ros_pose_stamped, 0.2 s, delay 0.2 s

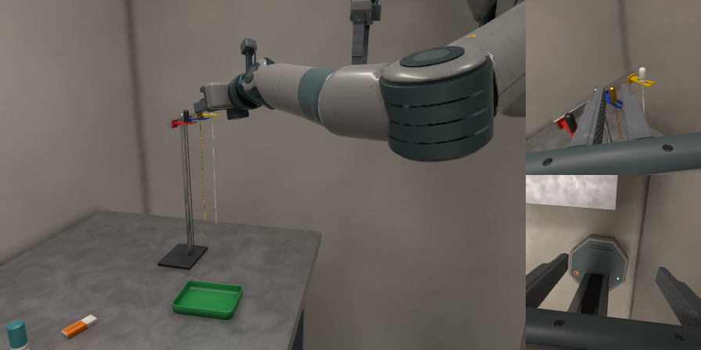R 436 -78 479, 0 0 -100, 0 -100 0, 128. L 747 216 400, 79 -57 -23, -59 -81 0, 23. Camera 324 1029 491, 32 -91 -27, -94 -33 0
right_pose: {position: {x: 0.4357, y: -0.0781, z: 0.4795}, orientation: {x: 1.000, y: -0.001, z: -0.001, w: 0.001}}
right_gripper: {position: 0.1280}
left_pose: {position: {x: 0.7470, y: 0.2160, z: 0.4001}, orientation: {x: 0.746, y: -0.243, z: 0.589, w: 0.193}}
left_gripper: {position: 0.0226}

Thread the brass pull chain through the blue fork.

right_pose: {position: {x: 0.4353, y: -0.0779, z: 0.4797}, orientation: {x: 1.000, y: -0.001, z: 0.000, w: 0.000}}
left_pose: {position: {x: 0.6809, y: 0.2283, z: 0.4144}, orientation: {x: 0.747, y: -0.243, z: 0.588, w: 0.193}}
left_gripper: {position: 0.0446}
